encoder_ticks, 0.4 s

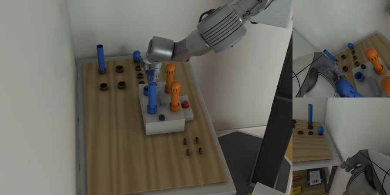R joints -42 19 -27 131 -4 -44 35, 274 -204 900, 5 33 -94, 99 -11 1, 104, tips 9 -10 133, 25 112 135, 7 113 135, -11 113 131. L joints 28 103 -75 135 42 -11 26, 410 383 1079, 0 0 -100, -71 71 0, 34, tips 14 -25 134, 26 -75 135, 6 -75 135, -12 -47 60. Torso joints 938. Base. Camera -49 1509 2079, 29 -68 -68, -92 -39 -1
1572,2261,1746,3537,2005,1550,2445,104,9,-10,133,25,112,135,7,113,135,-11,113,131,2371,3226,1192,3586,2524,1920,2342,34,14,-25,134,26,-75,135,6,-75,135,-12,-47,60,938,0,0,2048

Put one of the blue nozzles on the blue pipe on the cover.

1573,2261,1746,3537,2005,1549,2445,104,9,-10,133,25,112,135,7,113,135,-11,113,131,2358,3218,1196,3575,2508,1933,2351,18,15,-63,119,23,-54,129,6,-57,128,-11,-46,60,938,0,0,2048
